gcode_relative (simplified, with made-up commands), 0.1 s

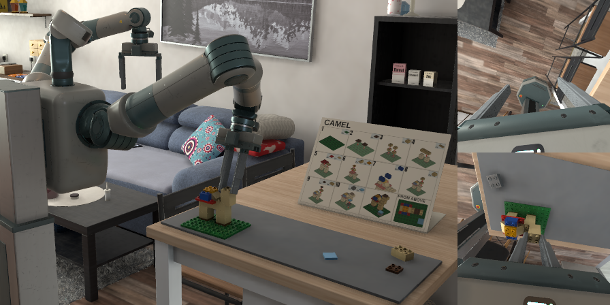R 317 -436 1015, -34 -6 -94, 17 -98 0, 30. L 518 268 1204, 0 0 -100, 58 -82 0, 128. Base. Camera -783 -1595 1546, 67 70 -26, 73 -69 1

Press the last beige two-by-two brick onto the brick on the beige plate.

T1 G91 G1 X0.3 Y-0.9 Z0.0 A0.0 B0.0 C0.0 S46.5
